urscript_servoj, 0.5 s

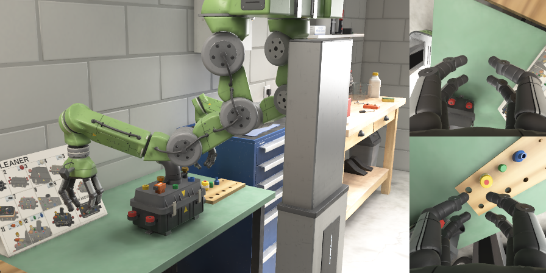R joints 14 -13 64 45 139 120 -112, 490 -296 920, -1 1 -100, -54 -84 0, 26, tips 19 -21 147, 18 21 147, -18 21 146, -18 -20 147. L joints 32 -15 61 64 125 142 -70, 422 410 978, 0 0 -100, 95 31 0, 32, tips 18 24 146, 18 -24 147, -18 -24 147, -18 24 147. Torso joints 828. Base. Camera -584 1255 1480, 55 -80 -23, -82 -57 1
servoj([0.2421, -0.2278, 1.1200, 0.7926, 2.4335, 2.0961, -1.9587]) # right
rq_move(203) # right
set_thumb([0.019, -0.021, 0.147]) # right
set_index([0.018, 0.021, 0.147]) # right
set_middle([-0.018, 0.021, 0.146]) # right
set_ring([-0.018, -0.020, 0.147]) # right
servoj([0.5605, -0.2640, 1.0605, 1.1210, 2.1803, 2.4769, -1.2143]) # left
rq_move(190) # left
set_thumb([0.018, 0.024, 0.146]) # left
set_index([0.018, -0.024, 0.147]) # left
set_middle([-0.018, -0.024, 0.147]) # left
set_ring([-0.018, 0.024, 0.147]) # left
set_torso([0.828])
set_base([0.000, 0.000, 0.0000])

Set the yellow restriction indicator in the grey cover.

servoj([0.3063, -0.1142, 0.9606, 0.7298, 2.5271, 1.9199, -1.9785]) # right
rq_move(202) # right
set_thumb([0.019, -0.020, 0.147]) # right
set_ring([-0.018, -0.021, 0.147]) # right
set_middle([-0.018, -0.025, 0.147]) # left
set_ring([-0.018, 0.025, 0.146]) # left
